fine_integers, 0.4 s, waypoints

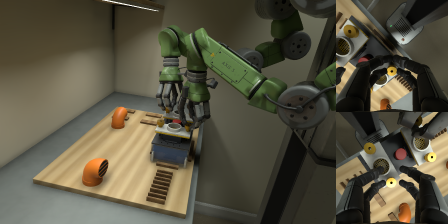R 387 -53 163, -16 24 -96, 49 86 13, 33, tips 18 -25 147, 18 25 147, -18 24 146, -18 -23 146. L 295 51 159, -6 -7 -100, -71 71 -1, 0, tips 19 9 143, 18 -6 141, -18 -17 146, -18 18 146. Base. Camera 277 735 473, 14 -91 -39, -98 -19 10
38709,-5319,16346,-7154,-28277,-2841,3329,1844,-2470,14670,1842,2460,14656,-1842,2414,14615,-1842,-2274,14632,29468,5058,15935,11648,-28246,630,0,1854,895,14262,1842,-564,14118,-1842,-1722,14566,-1842,1775,14614,0,0,0

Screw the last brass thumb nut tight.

38670,-6757,16054,6050,-29362,-1936,3344,1845,-2476,14668,1842,2410,14626,-1842,2450,14623,-1842,-2416,14660,29079,6336,16004,-382,-30513,141,0,1856,829,14205,1842,-430,14014,-1842,-227,13940,-1842,151,13964,6,-1,-1
